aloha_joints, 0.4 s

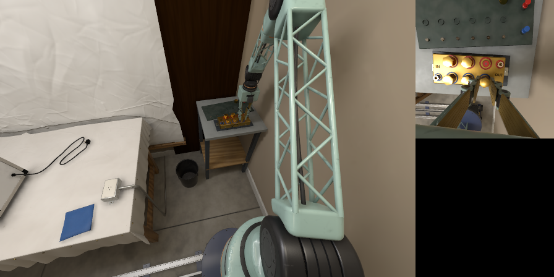R joints 17 55 92 0 33 168, 846 -244 90, 0 0 -100, -9 -100 0, 28. Torso joints 254. Camera 55 194 859, 63 -13 -77, -20 -98 0
[0.290, 0.959, 1.606, 0.000, 0.578, 2.937, 0.16, 0.254]

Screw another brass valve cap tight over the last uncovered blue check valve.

[0.289, 0.959, 1.606, 0.000, 0.578, 2.606, 0.22, 0.254]
